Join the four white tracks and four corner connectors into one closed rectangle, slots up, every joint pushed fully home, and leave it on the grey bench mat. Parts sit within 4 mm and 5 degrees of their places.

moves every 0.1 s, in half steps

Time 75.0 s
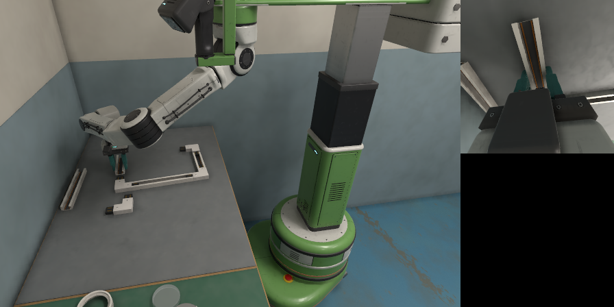C531 R388677501500600500596500527035e439597439

R501532496
R502514489
R505504486
R507500483
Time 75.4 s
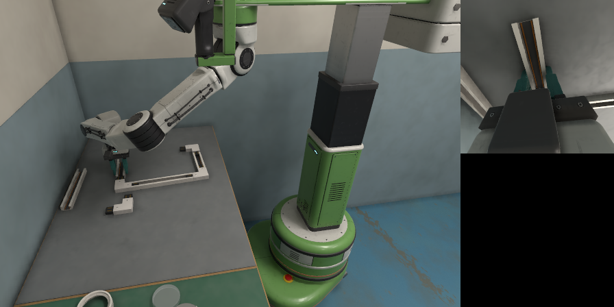C531 R389680499500600500596500527035e441599439

R506500480
R506500477e510492482
R508500478
R508500478
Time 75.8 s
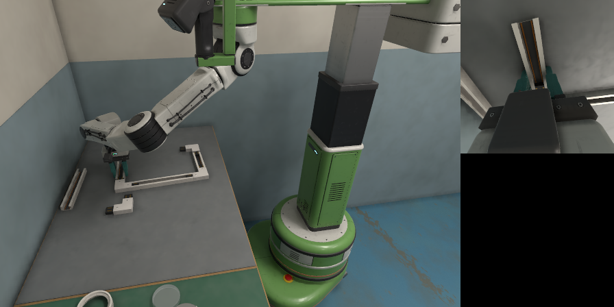C531 R390680494500600500596500527035e443598436

R505500482
R502500489
R501500496
hold
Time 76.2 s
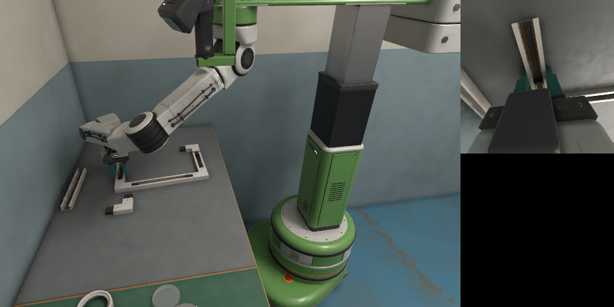C531 R391680492500600500596500527035e444598434

R501500498
hold
hold
hold
R500500500500500500511
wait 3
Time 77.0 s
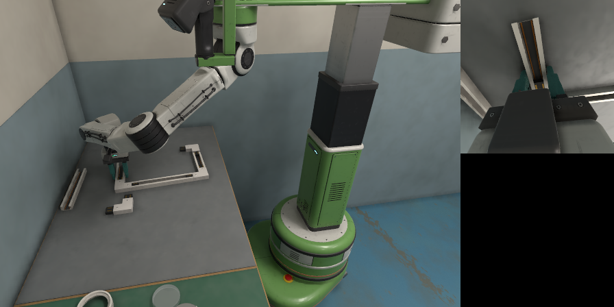C531 R391680492500600500596500527043e445598434

hold
hold
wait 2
R500474500500500500511
R498452496
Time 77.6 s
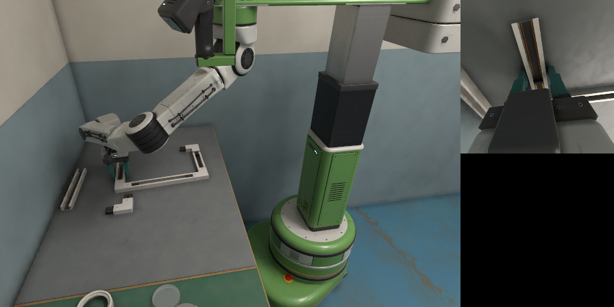C531 R391678492500600500596500527046e445597434

R480444469500502500500
R461452440500504500536
R444470413500504500500
R433490400500506500500e500478490
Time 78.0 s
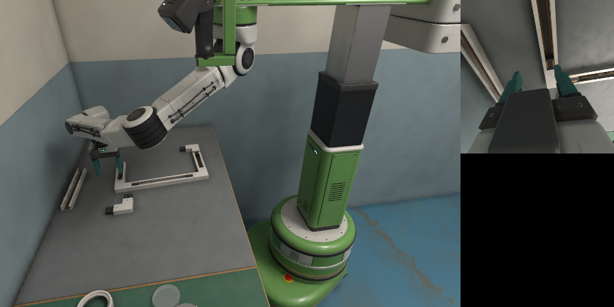C531 R383668481500600500597500525072e445591429

R427500391500506500500e491482499
R432500395500506500500e488486504
R447500418
R464498446499504502500
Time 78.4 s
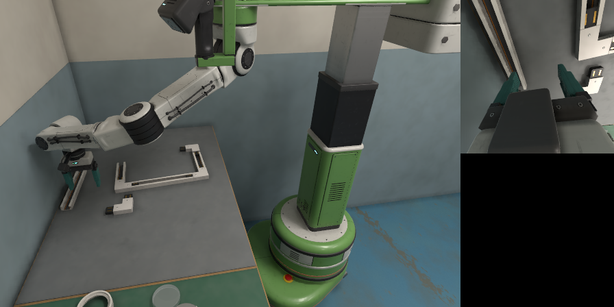C531 R369668460501600500598499522082e443588430

R481498475
R494500491
hold
hold
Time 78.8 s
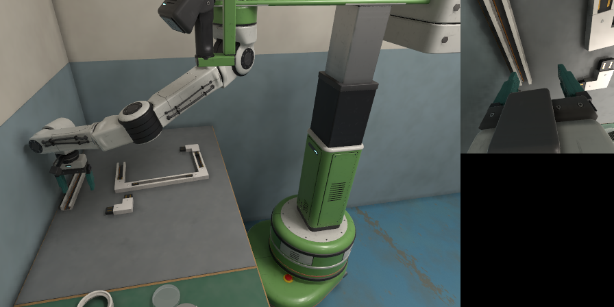C531 R367668457500600500598500520082e442588431

R479502495498500511508
R462508491498500518500
R470518494498500513500
R488526499
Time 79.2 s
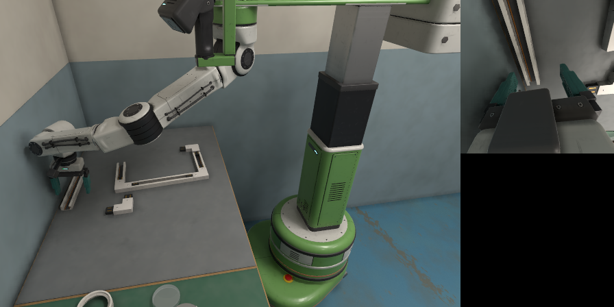C531 R361671455492600498598508520090e442589432

R499534502
R502538501
R500530500
R502518501
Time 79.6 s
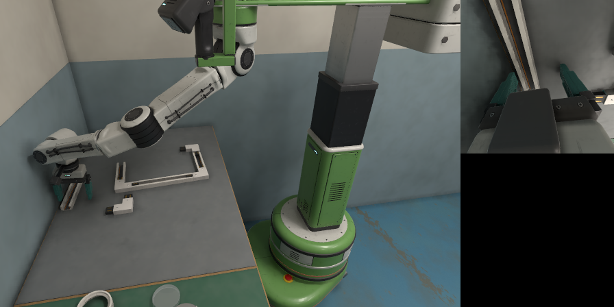C531 R361678456492600499598509520090e442593434

R511508502501500496500
R519504504501500491460
R524504504502500489460e497496501
R523504506502500489460
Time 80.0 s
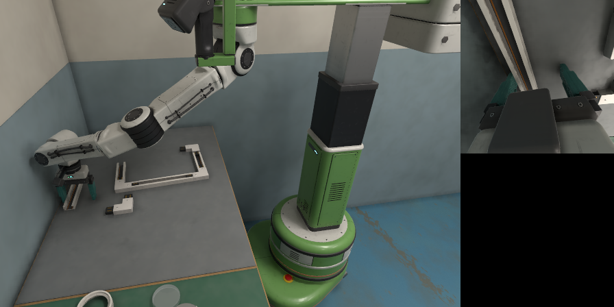C531 R365679456497600500598503520090e442594434

R515502503
hold
R502500501501500498460
R500498500501500498460
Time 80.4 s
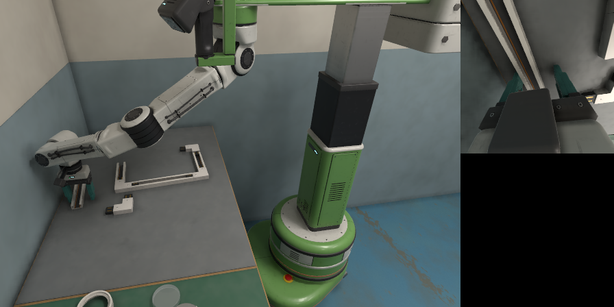C531 R366680457500600500598500520061e442594435

R500498500500500500460
R500498500500500500460
R500500500500500500460
R500500500500500500460
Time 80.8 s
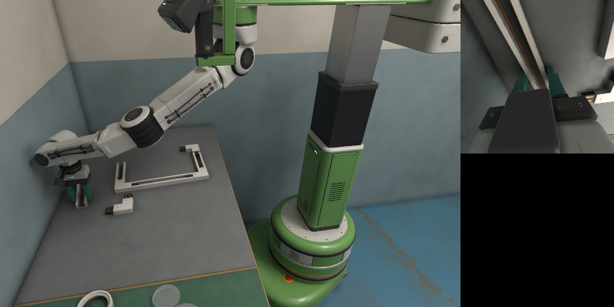C531 R366679457500600500598500520036e441594435

R500500500500502500490
R500500500500500500490
R500500500500500500490
R500500500500500500490
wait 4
R509476501
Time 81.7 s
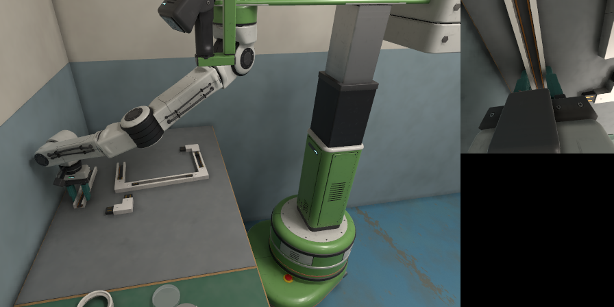C531 R366679457500600500598500520035e441594435

R520454509500498500500
R543450537500484500500
R563466570500466500500e526490469
R575482595500452500500
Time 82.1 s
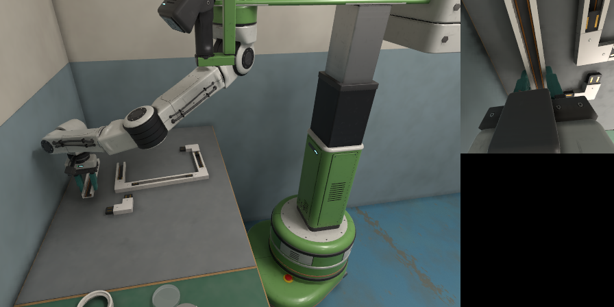C531 R375671464499600499595501532035e446591428

R578494609501444498500
R579500618502440497500
R579498618501438498500
R578498616503438499500e496536527
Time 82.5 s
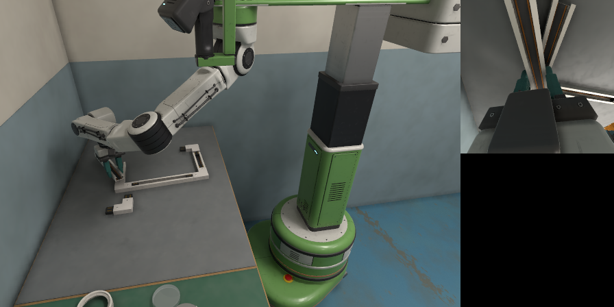C531 R391670488500600499573501569035e448596430

R578498616503438499500
R578500616501440498500
R578500617500440500500
R578498616500438500500
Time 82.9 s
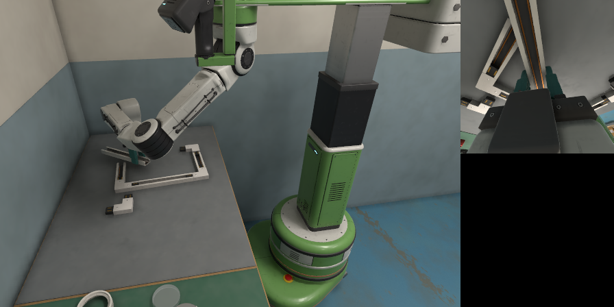C531 R408671512500600499536501593035e446606439

R578498616502440501500e491558574
R576500615502440501500e492556582
R573498609500442500500e497556585
R559498587501454498500e501546573
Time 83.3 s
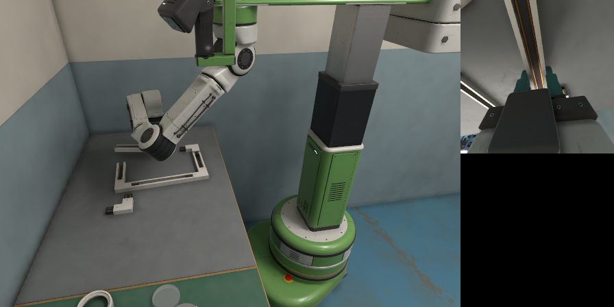C531 R424670536500600499493501600035e445619456

R540500559502470501500
R520500528502484501500
R508498510
hold
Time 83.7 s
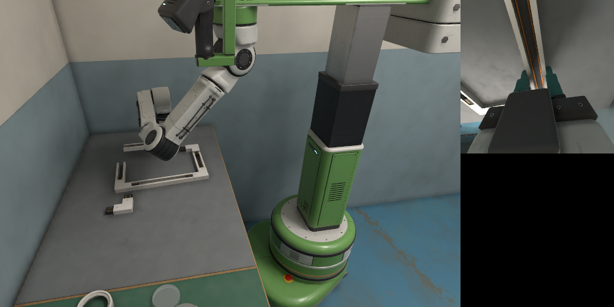C531 R430670544500600500478500598035e446623463

hold
R500512500499500502500
R500524500
R500536500
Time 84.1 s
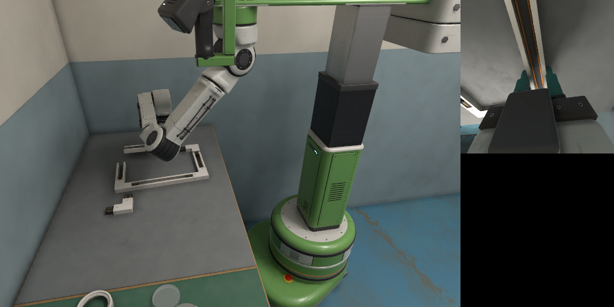C531 R430674544500600500478500598035e447624463

R500540500
R504530501
R511514502
R515506503
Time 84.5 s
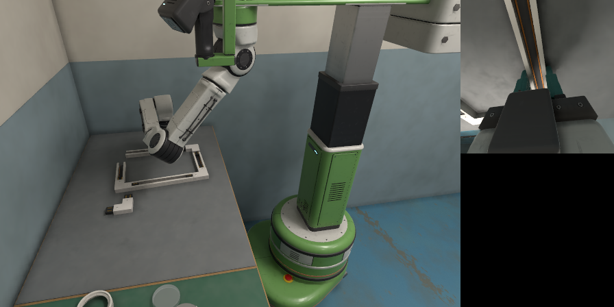C531 R431680544499600500478500598035e449626463

R518502502
R519500504
R523500506
R523500506
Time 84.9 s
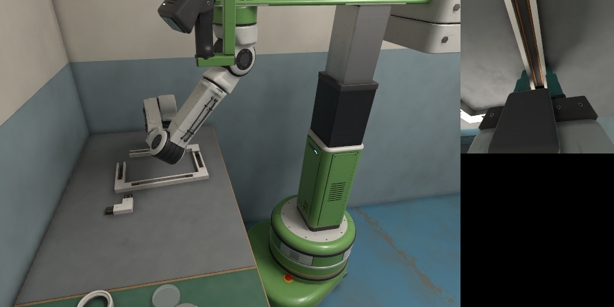C531 R435680545499600500478500598035e450627463

R521500505e502500501
R517498504
R512498504
hold
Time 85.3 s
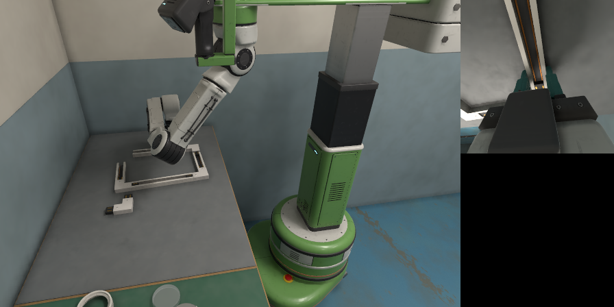C531 R438679546500600500478500598035e451627464

hold
hold
R500500500500500500510
hold
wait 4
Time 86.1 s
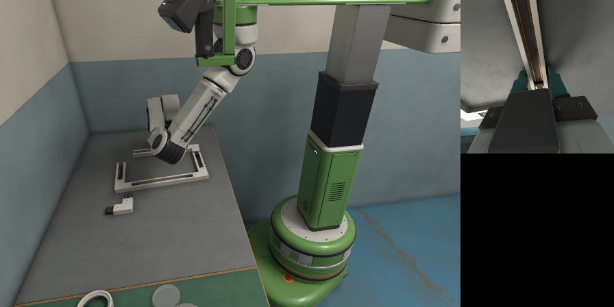C531 R438680545500600500478500598045e451627464

hold
hold
R500476500500500500511
R499452494500504500500
R490444472500524500500
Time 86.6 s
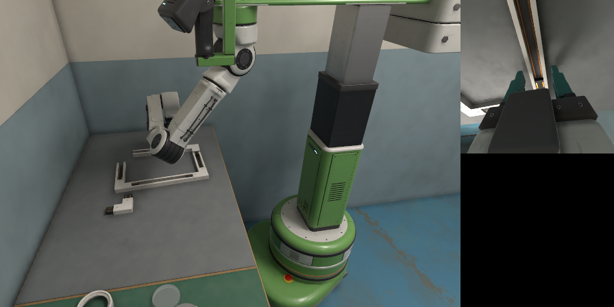C531 R438675545500600500479500598056e450626464

R482452444500548500500
R475472420500568500500
R473490409498580499500e486424408
R469498404498584499500e493418408
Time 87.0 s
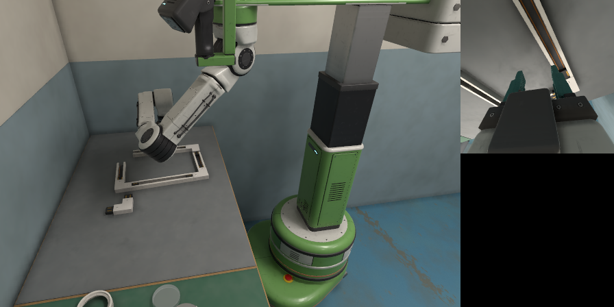C531 R433668530499600500524500597056e446614448

R469500404500584500500e502418412
R469500404500584500500
R469500404500584500500
R468498402498584499500
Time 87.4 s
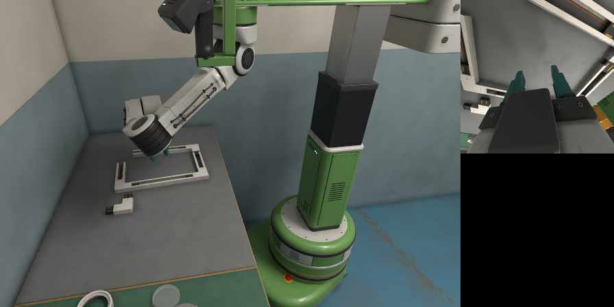C531 R427668510499600500576500565056e448597431

R470498402500584500500
R469500404500584500500
R469500404500584500500
R469500404500584500500
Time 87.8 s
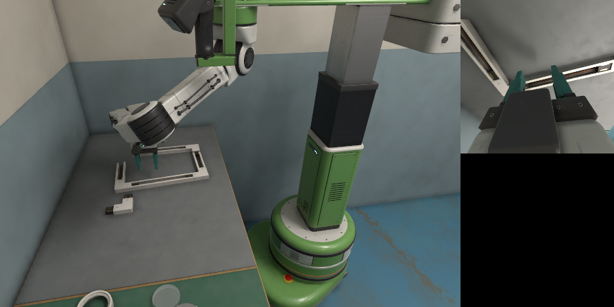C531 R420668489500600500600500510056e453582419

R470498402500584500500e528440466
R469500404500586500500e528446470
R469500404500586500500e527454475
R470500406500584500500e539484476
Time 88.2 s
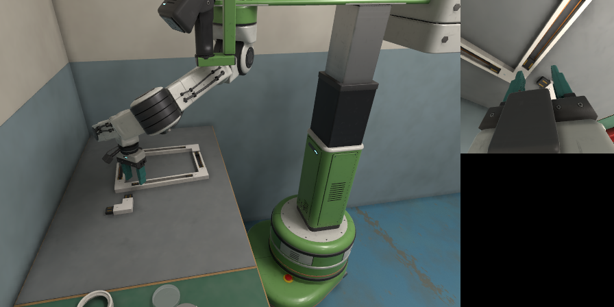C531 R413668469500600500587500450056e459571412

R470498406499582502500e546500476
R470500406500582500500
R470500409500580500500e532502485
R476498425500566500500e528516490
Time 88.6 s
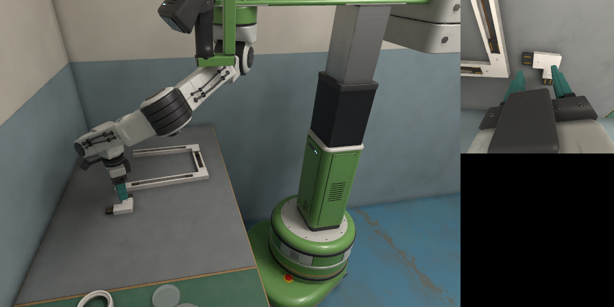C531 R406668449501600500544500410056e467571408

R485500448499546502500
R492500473499526502500
hold
hold
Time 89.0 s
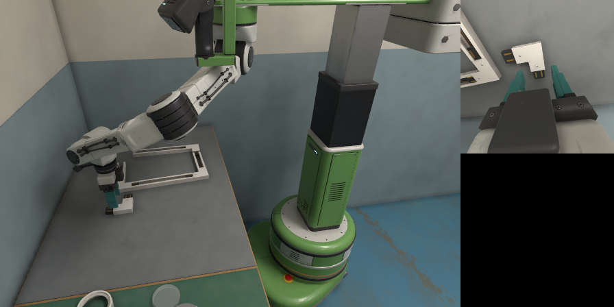C531 R404668442500600500523500403056e470573407

hold
R499518502
R501536503
R502548501
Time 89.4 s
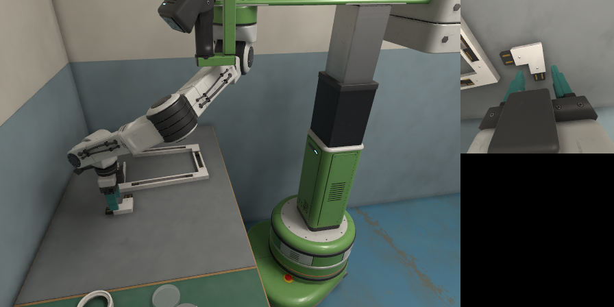C531 R404672442500600500523500403056e469575408

R500544500500500500468
R500534500
R500518500
hold
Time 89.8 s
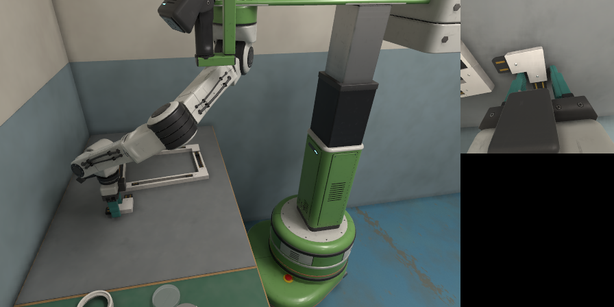C531 R404679442500600500523500403047e468580410

R500500500
R500500500500500500462
hold
hold
hold
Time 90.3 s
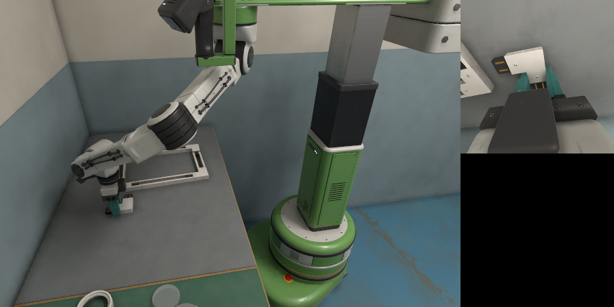C531 R404680442500600500523500403034e468580410

R500476500
R499454504500496500500e501466491
R494452527500472500500e489470498
R484466555500446500500e474490509
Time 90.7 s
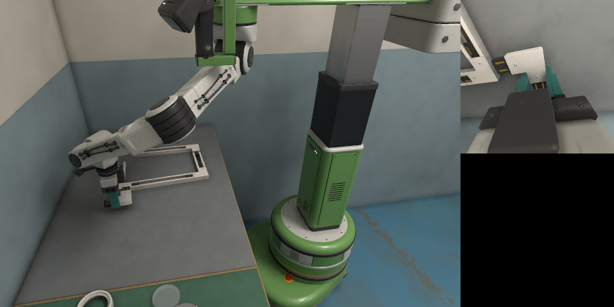C531 R403672445500600500536500407034e468576409

R476482573500428500500e459508521
R474494580500422500500e452516528
R474500584500418500500e450524534
R474498584500416500500e451524536
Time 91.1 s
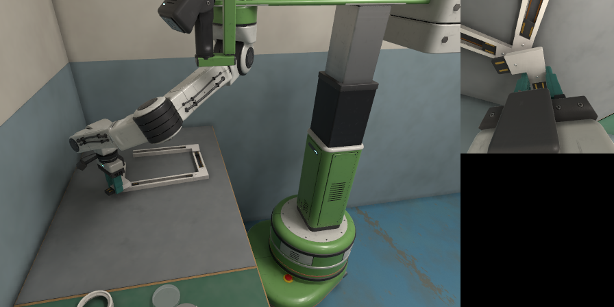C531 R398671462500600500581500442034e459579414

R474498584500416500500e451524539
R474500584500416500500e452526542
R474500584500416500500e452526545
R475500582500416500500e456528547
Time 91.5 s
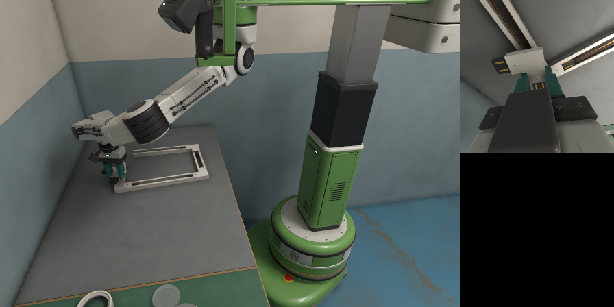C531 R392671480500600500600500499034e448584423

R474498584502416501500e456526550
R474498584502416501500
R474498584500418500500
R475500582500418500500
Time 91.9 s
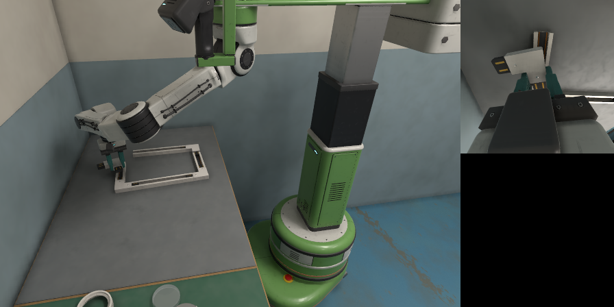C531 R387670498500600500583500556034e439590435

R473500581500416500500e459518564
R473500581500416500500
R474498584499416502500
R475500585499416502500
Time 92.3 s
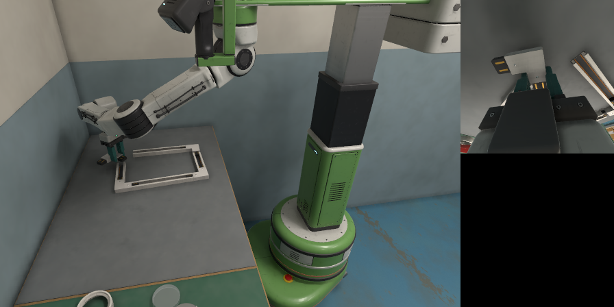C531 R382671516500600500535501594034e431594449

R475498582500418500500
R476498578502422501500e473510571
R480498561501436503500e478502557
R488498543502456501500
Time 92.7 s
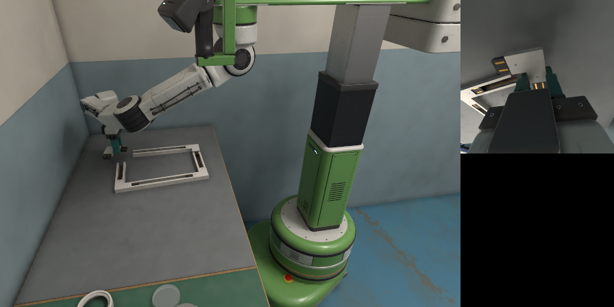C531 R377670530500600499484500599034e426597464

R495500521500478500500
hold
hold
hold
R504510501
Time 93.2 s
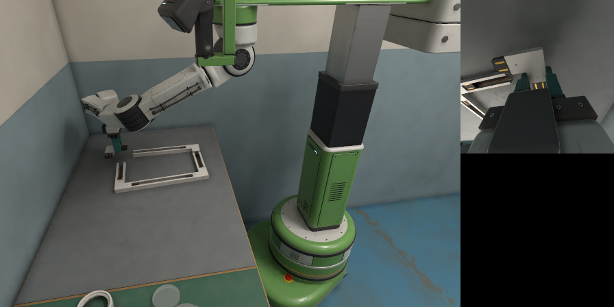C531 R377671532500600500479500598034e425597467

R508524503
R512538503500498500500
R517540504
R517530504
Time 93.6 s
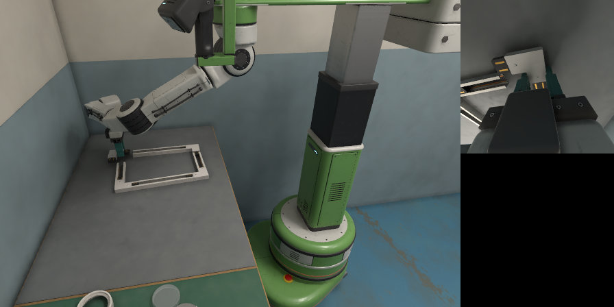C531 R379678533500600500478500598034e427601468

R513516502
R515506503
R519500504
R522500503500498500500
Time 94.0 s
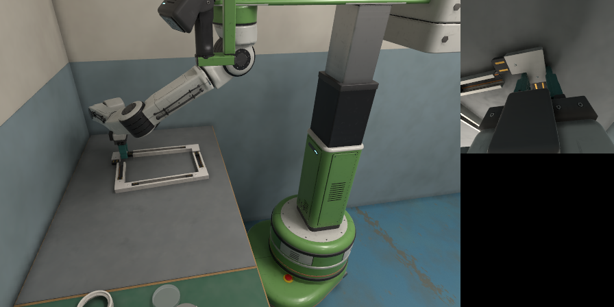C531 R382680533500600500478500598034e428603467

R525500503500496500500e504502488
R524500504500496500500e502500489
R519500504500496500500
R514500500
